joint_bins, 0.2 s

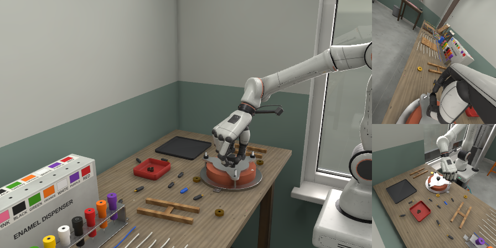R joints -1 -4 121 29 67 -112, 485 154 95, 1 6 -100, 34 94 6, 3, tips 24 49 155, 25 82 157, 9 64 89, -14 60 80, -31 60 73. Torso joints 353. Base. Camera 41 1217 648, 48 -81 -33, -86 -51 -1

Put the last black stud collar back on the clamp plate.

127 122 134 129 127 129 0 128 128 128 128 128 128 128 128 128 128 128 128 128 128 128 128 128 128 128
